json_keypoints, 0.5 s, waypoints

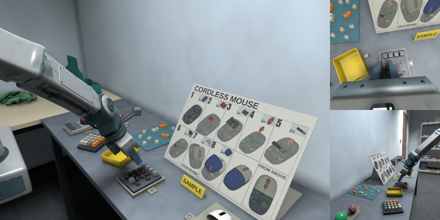R 464 -218 68, 46 -2 -89, -3 -100 0, 21. Camera 138 -791 505, 57 73 -38, 79 -62 -1
{"arm": {"points": [407.9, -216.4, 174.6, 464.3, -197.9, 68.3, 463.0, -238.8, 68.4]}}

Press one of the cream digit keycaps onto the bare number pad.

{"arm": {"points": [451.9, -163.0, 176.1, 495.0, -173.4, 62.8, 472.5, -207.5, 64.7]}}
